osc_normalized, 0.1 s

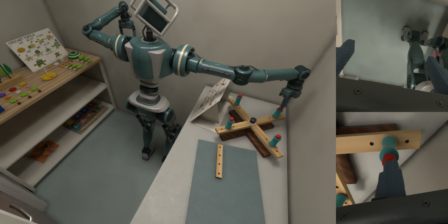R 152 -818 196, -8 -6 -100, 79 -62 -2, 0. L 284 362 351, 1 0 -100, -1 -100 0, 110. Base. Camera -791 -522 865, 63 31 -71, 44 -90 0

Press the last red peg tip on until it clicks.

[0.004, -0.003, -0.028, 0.015, 0.012, 0.001, 1.00, 0.000, 0.000, 0.000, 0.000, 0.000, 0.000, -1.00, 0.000, 0.000, 0.000]
